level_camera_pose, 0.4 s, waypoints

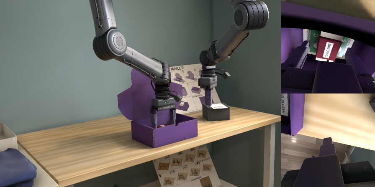R 304 314 1456, -1 100 0, 51 1 86, 0. L 87 390 1379, 0 100 0, 83 0 56, 92. Base. Camera 450, -1 17 98, 100 4 0
R576578614499600500551501586000 L522598595500600500583500556092 B500500500

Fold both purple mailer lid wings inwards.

L522582594
